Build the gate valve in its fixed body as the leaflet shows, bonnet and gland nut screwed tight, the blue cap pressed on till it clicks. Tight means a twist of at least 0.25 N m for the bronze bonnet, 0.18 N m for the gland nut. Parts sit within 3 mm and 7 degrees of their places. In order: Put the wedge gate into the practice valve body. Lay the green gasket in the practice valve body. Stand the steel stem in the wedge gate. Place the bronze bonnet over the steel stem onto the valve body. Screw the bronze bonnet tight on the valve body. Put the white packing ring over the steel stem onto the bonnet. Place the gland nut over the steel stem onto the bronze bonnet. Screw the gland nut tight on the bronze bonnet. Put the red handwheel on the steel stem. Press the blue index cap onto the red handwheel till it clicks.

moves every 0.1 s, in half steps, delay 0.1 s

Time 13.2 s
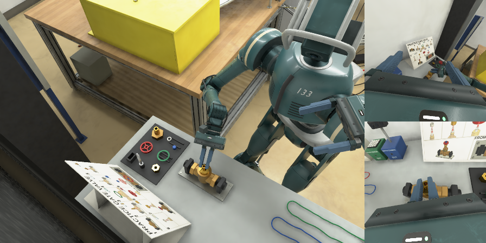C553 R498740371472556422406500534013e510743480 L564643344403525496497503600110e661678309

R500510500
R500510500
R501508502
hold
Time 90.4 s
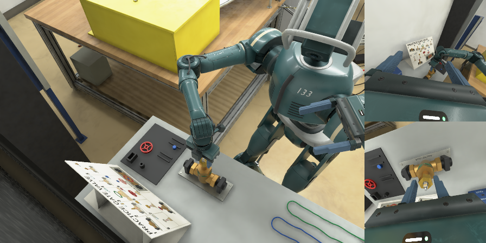C553 R499732373499600500582501442042e489681447 L564643344403525496497503600110e661678309

R500500500500498500500
R500500500500500500478
hold
hold
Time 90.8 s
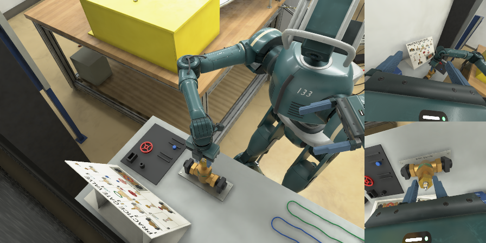C553 R499733373500600500583500445033e489682447 L564643344403525496497503600110e661678309

hold
hold
hold
R498500501500546500500
R498500501500592500500
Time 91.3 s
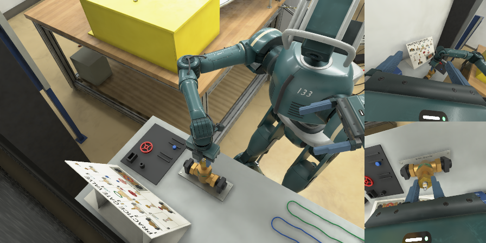C553 R499733373500600500576500435030e489682447 L564643344403525496497503600110e661678309

R498500501500612500500
R498500501500614500500
R498500501500614500500e501488502
R498500501500614500500
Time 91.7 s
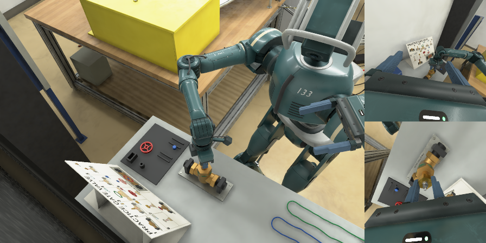C553 R499733373500600501504501400030e489681447 L564643344403525496497503600110e661678309

R498500501500614500500
R498500501498614501500
R498500501498614501500
R497500499498614501500
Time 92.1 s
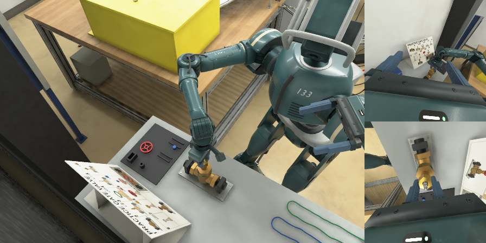C553 R499733373500600501428501431030e489680447 L564643344403525496497503600110e661677309

R497500499498612501500
R497500499498612501500
R497500499498614501500
R497500499498614501500
